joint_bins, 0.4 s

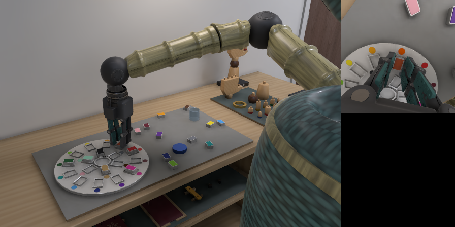R joints 109 12 74 96 108 77 134, 685 160 52, 0 0 -100, -82 -58 0, 25. Torso joints 472. Camera -166 452 578, 78 -44 -44, -49 -87 0

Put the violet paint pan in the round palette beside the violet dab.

130 146 132 139 126 134 103 72 128
